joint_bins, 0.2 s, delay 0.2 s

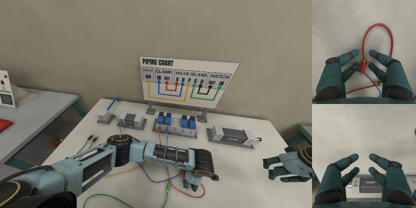R joints 86 102 -93 125 -93 84 113, 332 -421 158, 0 0 -100, 0 100 0, 22, tips 19 -19 131, 19 19 131, -19 19 131, -19 -19 131. L joints 49 -5 -88 89 49 -94 86, 287 -121 15, 0 0 -100, -99 11 0, 23, tips 18 19 131, 19 -20 131, -19 -20 131, -19 19 131. Torso joints 775. Base. Head 11 43. Camera 133 13 630, 72 14 -68, 19 -98 0

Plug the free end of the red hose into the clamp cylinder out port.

128 128 128 128 128 128 128 52 128 128 128 128 128 128 128 128 128 128 128 128 128 128 128 128 128 128 128 30 128 128 128 128 128 128 128 128 128 128 128 128 128 128 128 128 128 128
